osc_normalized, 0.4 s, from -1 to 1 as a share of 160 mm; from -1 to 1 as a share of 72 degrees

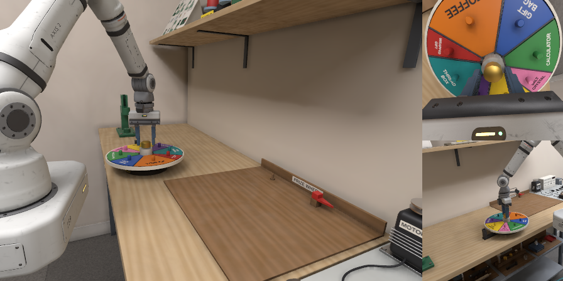R 337 428 107, 1 1 -100, -99 11 0, 45. Camera 315 -546 374, 27 93 -26, 96 -27 3

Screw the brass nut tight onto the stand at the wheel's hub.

[-0.001, 0.002, -0.004, 0.001, -0.004, 0.621, 0.19]
